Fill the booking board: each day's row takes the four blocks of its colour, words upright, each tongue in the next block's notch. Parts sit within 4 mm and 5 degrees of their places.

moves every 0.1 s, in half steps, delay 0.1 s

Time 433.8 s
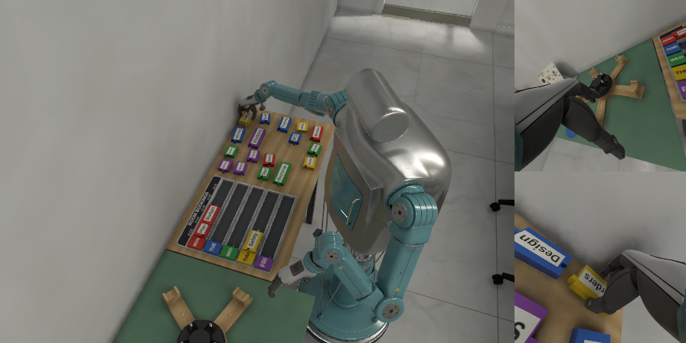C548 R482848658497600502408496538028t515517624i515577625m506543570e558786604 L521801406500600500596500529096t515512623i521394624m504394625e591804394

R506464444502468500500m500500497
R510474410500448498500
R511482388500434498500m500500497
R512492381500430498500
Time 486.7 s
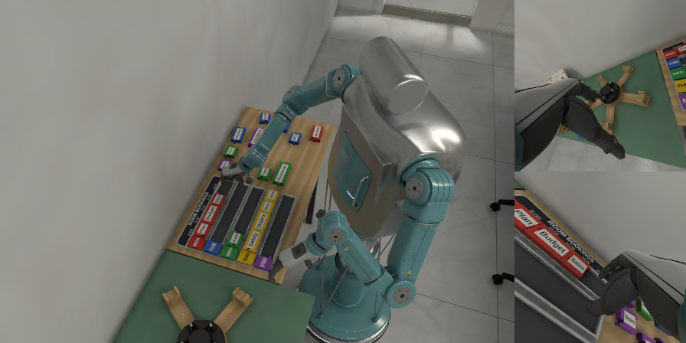C548 R468841546500600499405500533036t515512624i515581626m507544574e537763591 L521777406500600500596500529096t515512623i521394624m504394625e593778394

R490502624e514450557
R490500622e515452551
R490502622
R492510622
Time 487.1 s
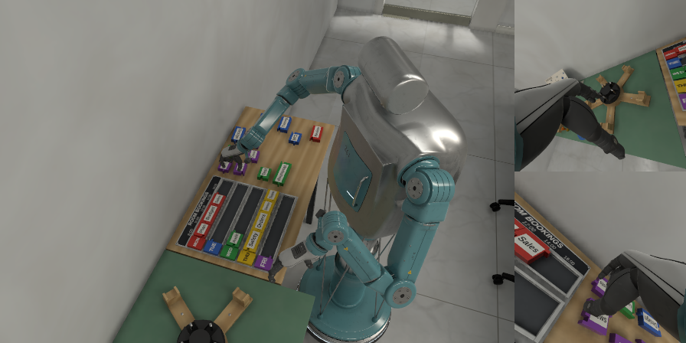C548 R466841569500600499405500533036t515512624i515581626m507544574e539755600 L521777406500600500596500529096t515512623i521394624m504394625e593778394

R490516618
R493524608
R492526588
R496524562
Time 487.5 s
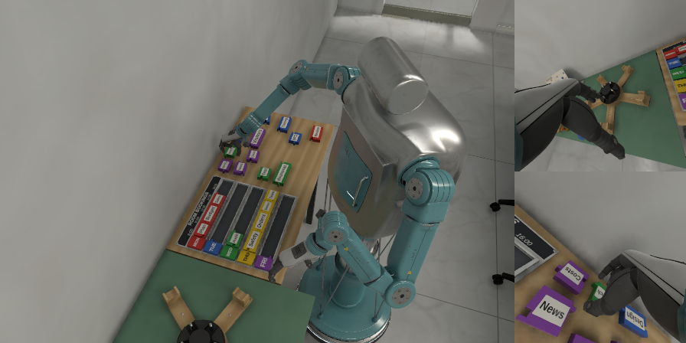C548 R465844593500600499405500533036t515512624i515581626m507544574e542750605 L521777406500600500596500529096t515512623i521394624m504394625e593779394

R496516536
hold
R500502502
hold
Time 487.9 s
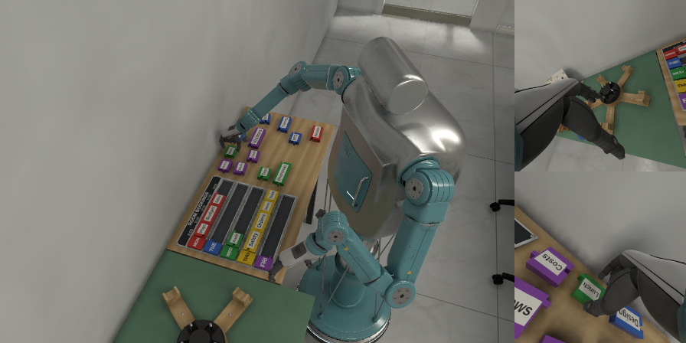C548 R464847602500600499405500533036t515512624i515581626m507544574e541751604 L521777406500600500596500529096t515512623i521394624m504394625e593779394

hold
R500506498
R500512498
R500518500
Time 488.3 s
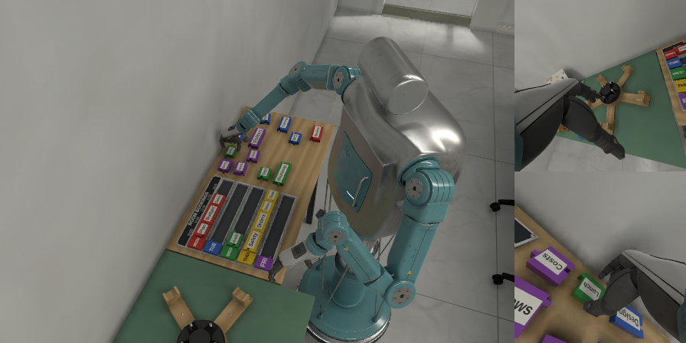C548 R464848602500600499405500533036t515512624i515581626m507544574e541752603 L521777406500600500596500529096t515512623i521394624m504394625e593779394

R500518500
R500518500
R500516500
R500510500
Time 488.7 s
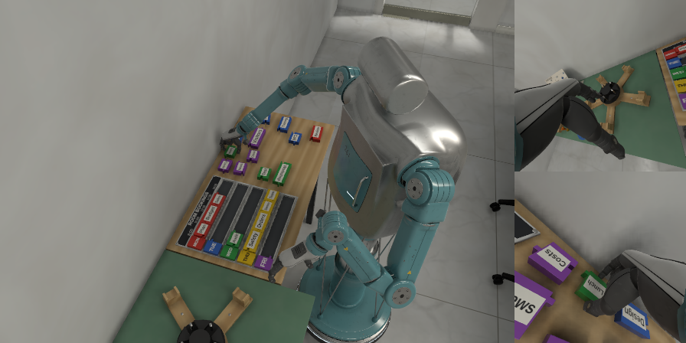C548 R464852602500600499405500533036t515512624i515581626m507544574e540755601 L521777406500600500596500529096t515512623i521394624m504394625e593779394

hold
hold
hold
Rt500505500i500495500
hold
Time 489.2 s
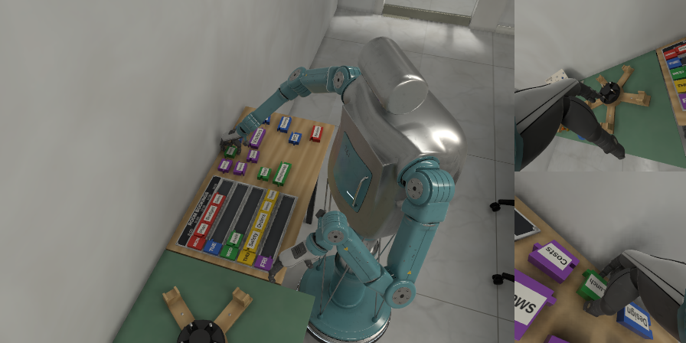C548 R464853602500600499405500533035t515513624i515580626m507544574e540756600 L521777406500600500596500529096t515512623i521394624m504394625e593779394

Ri500495500
Rt500501500i500498500
Rt500506499i500493499m500499499
Rt501512498i501488498m500500497
Rt501515497i502485497
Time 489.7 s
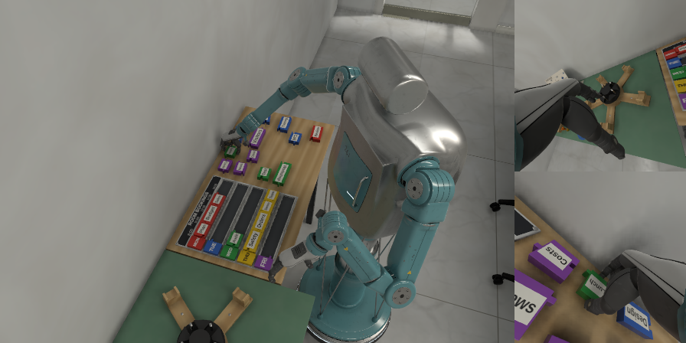C548 R464853602500600499405500533029t515516624i515577625m507544573e540756600 L521777406500600500596500529096t515512623i521394624m504394625e593779394

Rm500500497
R500488500t501516498i502484497m500500497
R500466500m500500497
R503452492500496500500m500500497
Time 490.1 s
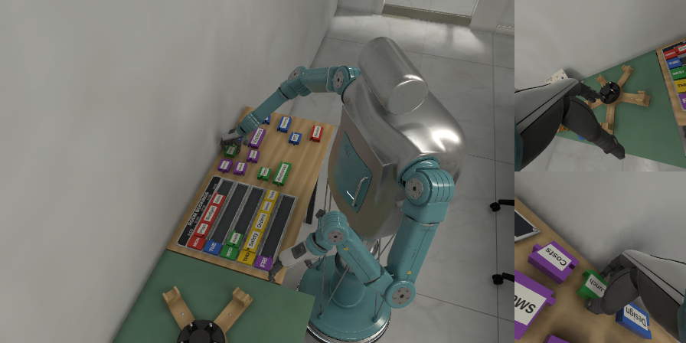C548 R464850602500600500405500533029t515516624i516576625m507544569e541753602 L521777406500600500596500529096t515512623i521394624m504394625e593779394

R504450476500492500500
R507452446500484500500m500500497
R512454413500470500500e499464518
R515458387500454500500
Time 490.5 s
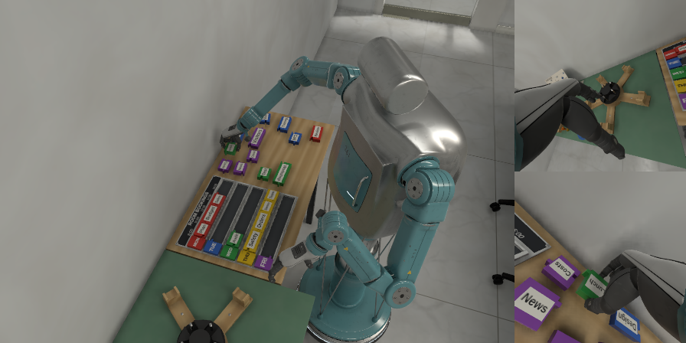C548 R465841594500600500403500524029t515517624i516576625m507544566e542748607 L521777406500600500596500529096t515512623i521394624m504394625e593779394

R518466377500442500500m500501498
R518474377500434498500
R516478383498430498500
R515480391498426500500
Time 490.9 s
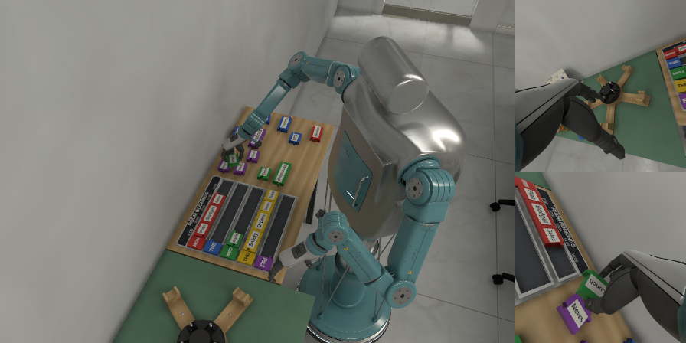C548 R469834566501600500403501475029t515517624i516576625m507545564e539743607 L521777406500600500596500529096t515512623i521394624m504394625e593778394

R515480399498426500500
R512482411498430500500
R509484422498434500500e448474473
R508486430500438500500
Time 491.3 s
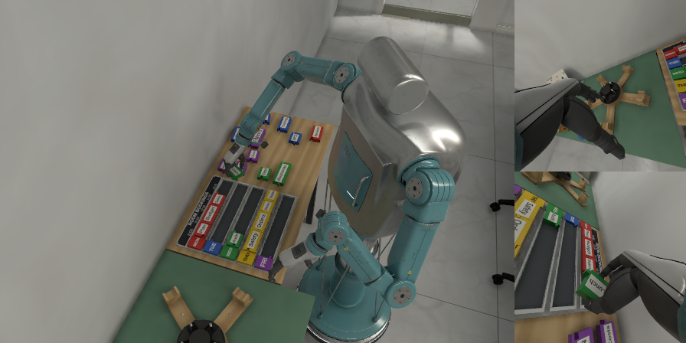C548 R472830547501600500428500431029t515517624i516576625m507545563e531739603 L521777406500600500596500529096t515512623i521394624m504394625e593778394

R506486436500440500500
R510488437500438500500
R508486434500434500500
R510486433500430500500
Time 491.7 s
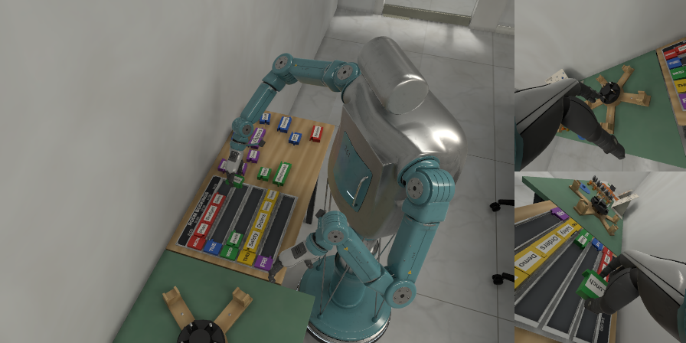C548 R473828535500600500459500409029t515517624i516576625m507545563e525739598 L521777406500600500596500529096t515512623i521394624m504394625e593778394

R510486433498426500500
R510486435498426500500
R508486436500426500500e457514427
R508488438500426500500e455508419
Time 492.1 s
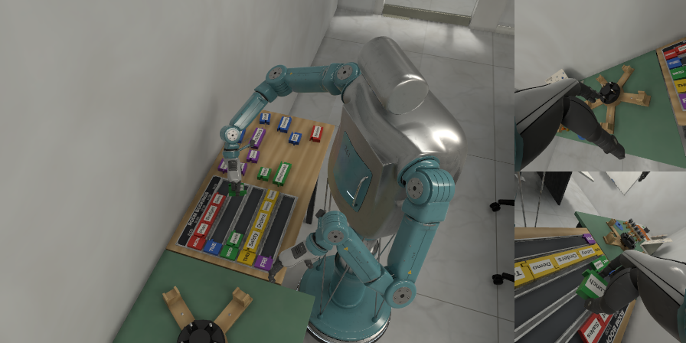C548 R475825521500600500511500401029t515517624i516576625m507545563e519744588 L521777406500600500596500529096t515512623i521394624m504394625e593778394

R508488440500426500500e458506411
R508488442500428500500
R508488444500428500500
R507490446500428500500
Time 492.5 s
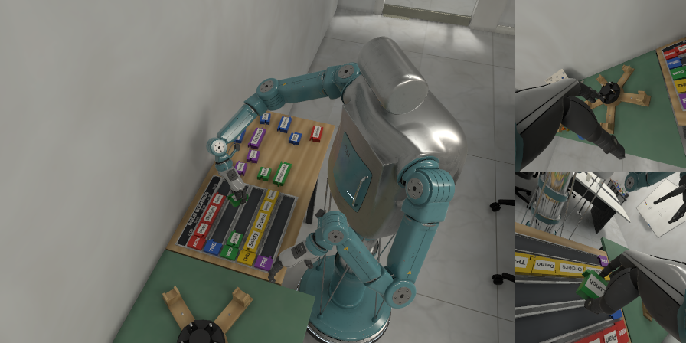C548 R477822508501600499560499420029t515517624i516576625m507545563e510746569 L521777406500600500596500529096t515512623i521394624m504394625e593778394

R507490450502430502500
R507492456502436502500
R506494466502452500500
R504494476500468500500
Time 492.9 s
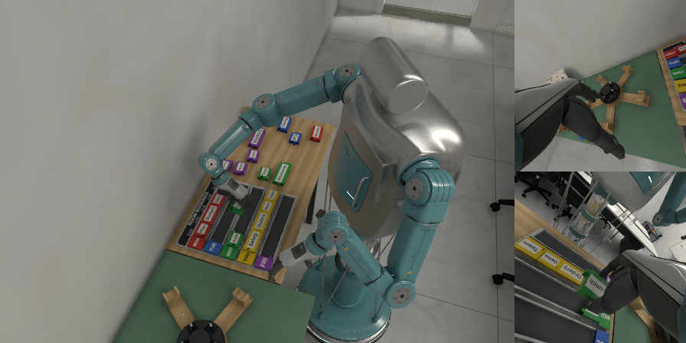C548 R478820498500600500590500457029t515517624i516576625m507545563e506746547 L521777405500600500596500529096t515512623i521394624m504394625e593778394

R501498488500482500500
hold
hold
hold
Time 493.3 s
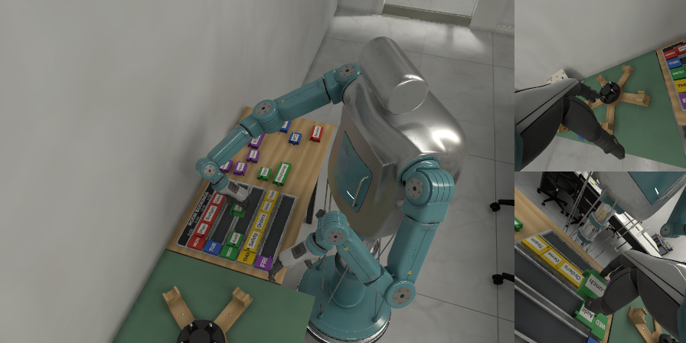C548 R479820496500600500595500467029t515517624i516576625m507545563e506745538 L521777406500600500596500529096t515512623i521394624m504394625e593778394

R500502500 L500502500
R500512500e502520502 L500512500e502510498
R500528500e506548506 L500528500e500526496
R502544500e508568505 L500542500e500542496
R498554500e508572499 L500552500e506546498
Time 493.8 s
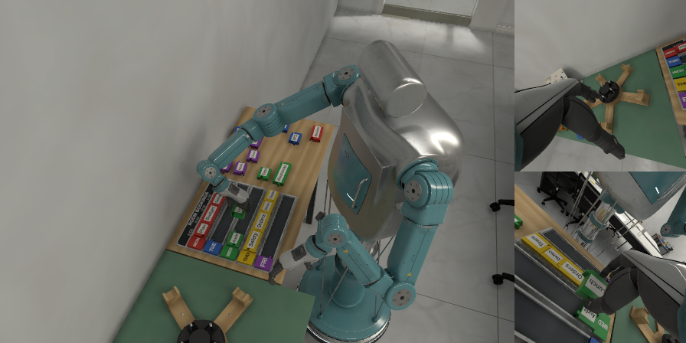C548 R479824496500600500595500467029t515517624i516576625m507545563e507750538 L521781406500600500596500529096t515512623i521394624m504394625e593781393

R500552500e506566498 L500552498e504546498
R500546500e504562502 L500548498e502544498
R500542500e502558504 L500542500e498542496
R500538500e502556506 L500538500e494540496
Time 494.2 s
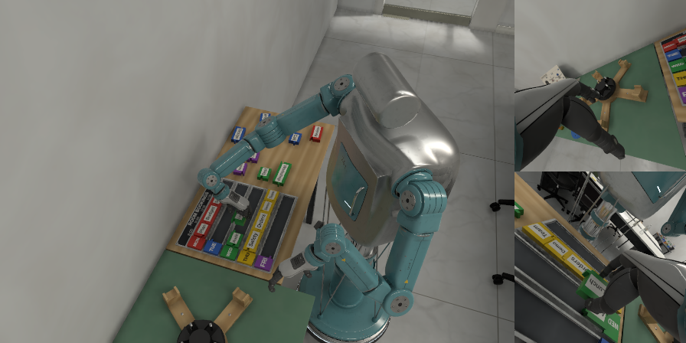C548 R479836496501600500594499467029t515517624i516576625m507545563e508767539 L521793405500600500596500529096t515512623i521394624m504394625e594793393

R500538500e501556508 L500538500e494540496
R500538500t502516497i500485497m500500499e502558506 L500538500e494542496
R500530500e501560508 L500530500e488540495
R500516500e504546506 L500516500e486526495
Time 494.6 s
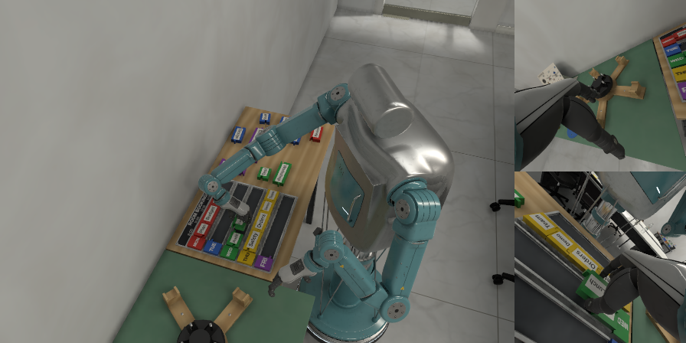C548 R479843496501600500594499467029t516517624i514576625m507545563e509780540 L521800405500600500596500529096t515512623i521394624m504394625e593801392

R498504500e502520502
Re502502498
L502500500
hold
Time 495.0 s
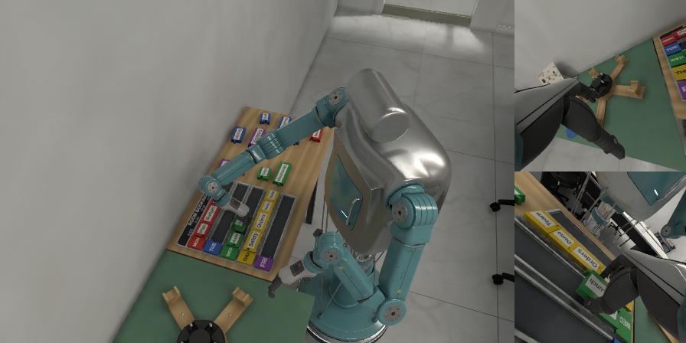C548 R478844496500600500594500467029t516517624i514576625m507545563e509782541 L521800405500600500596500529096t515512623i521394624m504394625e592803392

hold
R500500500500498500500
R500504498502494504500
R500508498502492504500t500516498i503485498
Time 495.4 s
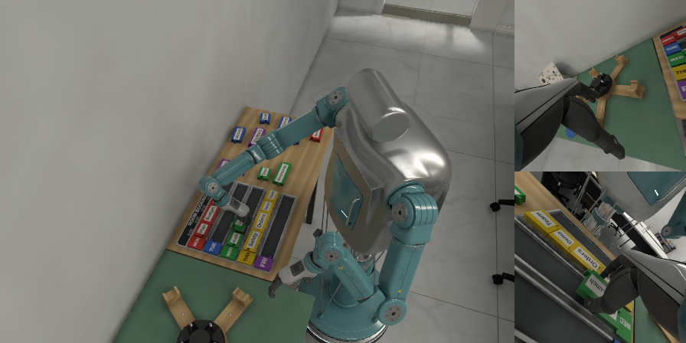C548 R478844496500600500595500468029t516517624i514576625m507545563e509782540 L521801405500600500596500529096t515512623i521394624m504394625e592803392

R502510498502494502500
R500512500
R500512500
R500512500
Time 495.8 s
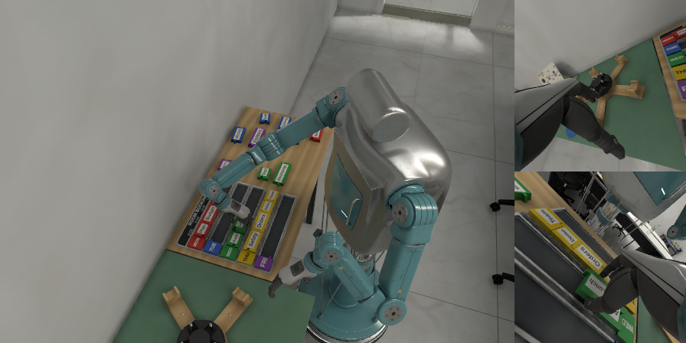C548 R479846496498600501596502472029t516517625i515576625m507545563e509782539 L521801405500600500596500529096t515512623i521394624m504394625e592803392

R500512500
R500512500
R500512500
R500512500
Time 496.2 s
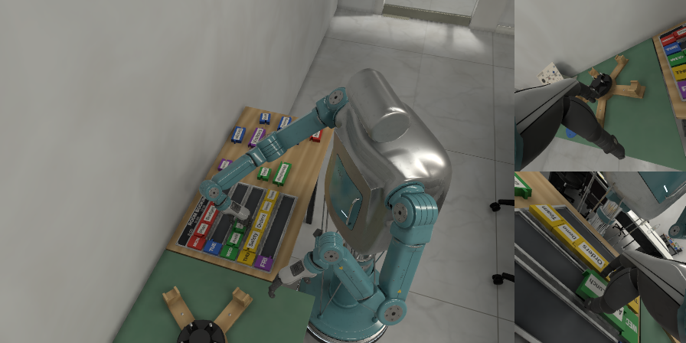C548 R478849496499600501596502471029t516517625i515576625m507545563e509782537 L521801405500600500596500529096t515512623i521394624m504394625e592803392

R500512500t499516497
R500512498
hold
hold
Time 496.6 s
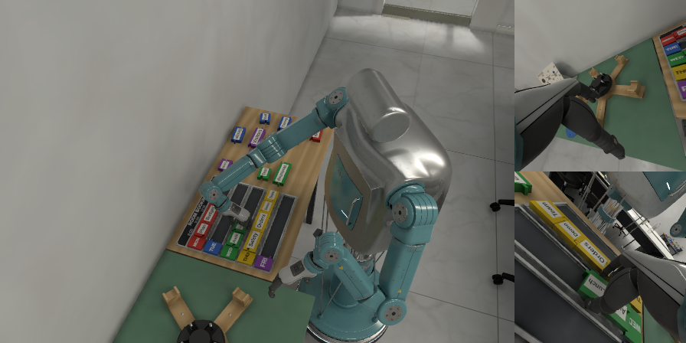C548 R478851496499600501596502471029t516517625i515576625m507545563e509782536 L521801405500600500596500529096t515512623i521394624m504394625e592803392

R500504500t499514498i501486498
Rt500506499i501494499
Rt500499500i501500500
Rt500499500i500501500
Rt500499500i500502500
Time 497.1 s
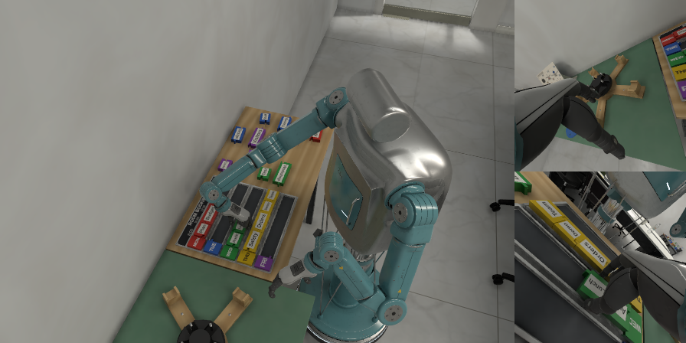C548 R478851496499600501596501471031t516515625i516577625m507545563e509782535 L521801405500600500596500529096t515512623i521394624m504394625e592803392

Rt500498500i500503500
Rt500497500i500504500
Ri500504500
hold
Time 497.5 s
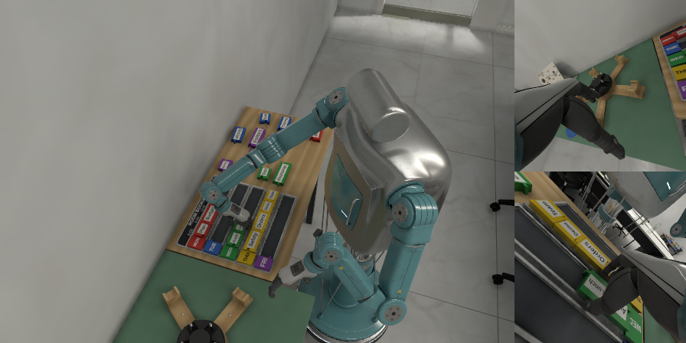C548 R478851496499600501596502471034t516513625i515580625m507545563e509782535 L521801405500600500596500529096t515512623i521394624m504394625e592803392

R500484500i500503501
R502462500t500498500
R507454510i500501500m500499502
R516462529t499500500i500498500m500499506
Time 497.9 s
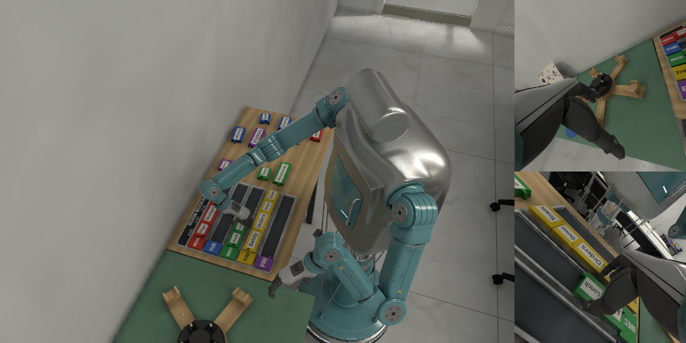C548 R479846496498600501596502472038t516512625i515583626m507545563e509782538 L521801405500600500596500529096t515512623i521394624m504394625e592803392

R532474558498502500500t499501500m500500507e516520595
R550482587m500500506e524514628
R563490604500502498500m500500506e529500640
R567496607500504498500e540492633
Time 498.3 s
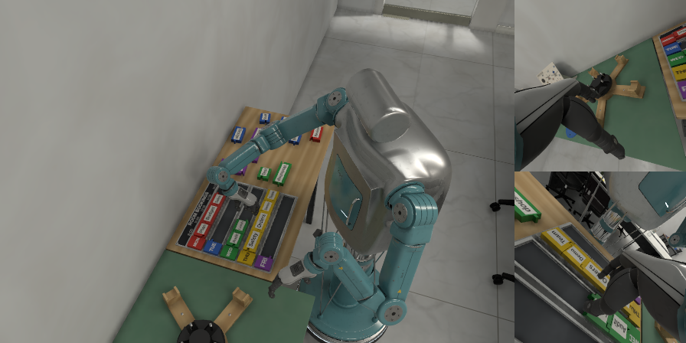C548 R487841510497600500596503471036t515512625i515581626m507544570e512786557 L521801405500600500596500529096t515512623i521394624m504394625e592803392

R565500606
R563500608498502496500
R565502608498502496500m500500501
R565502608
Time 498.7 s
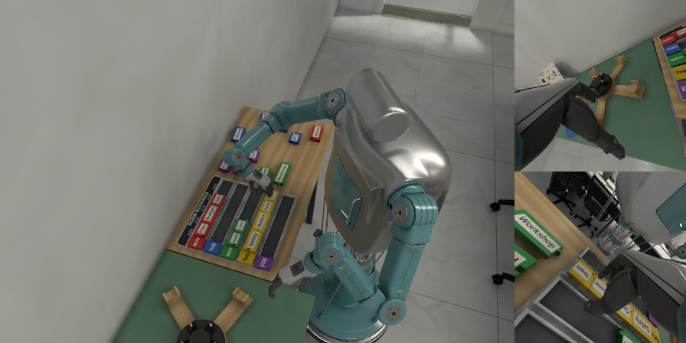C548 R502841535499600500595501468036t515512625i515581626m507544574e526781589 L521801405500600500596500529096t515512623i521394624m504394625e592803392

R563506608500504498500
R563512606
R558520598500502498500
R552526588500502498500
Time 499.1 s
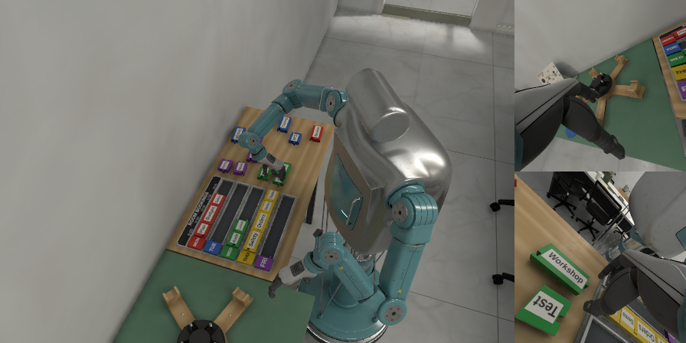C548 R514842555499600500594501466035t515512625i515581626m507544574e536773603 L521801405500600500596500529096t515512623i521394624m504394625e592803392

R540526567
R527520546
R512512525
hold
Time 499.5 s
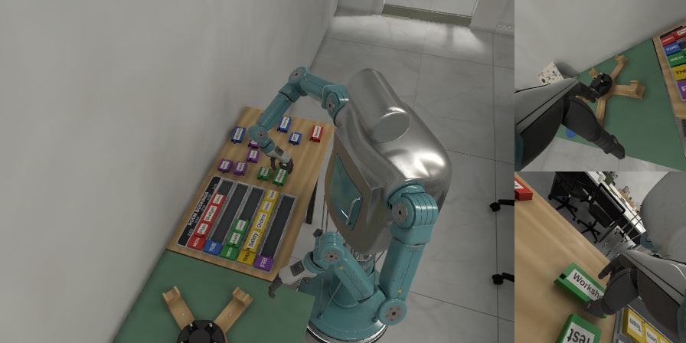C548 R522847567500600500594500466035t515512625i515581626m507544574e542763611 L521801405500600500596500529096t515512623i521394624m504394625e592803392

hold
R500500500
hold
R502502500
R502508500
R502514500
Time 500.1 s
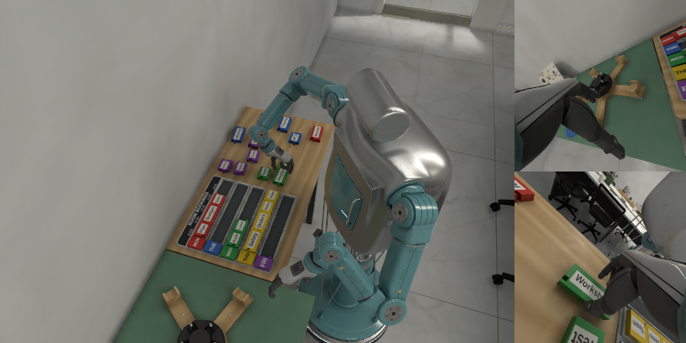C548 R522848568500600500594500466035t515512625i515581626m507544574e542763611 L521801405500600500596500529096t515512623i521394624m504394625e592803392

R500518500
R500518500
R500518498
R500516498
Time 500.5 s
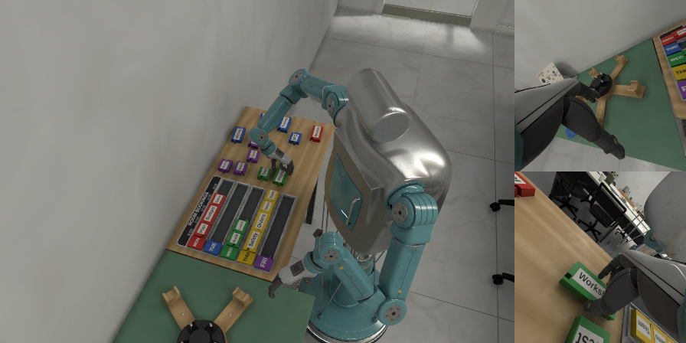C548 R522851568500600500594500466035t515512625i515581626m507544574e542765610 L521801405500600500596500529096t515512623i521394624m504394625e592803392

hold
hold
hold
Rt500503500i500496500
Rt500505500
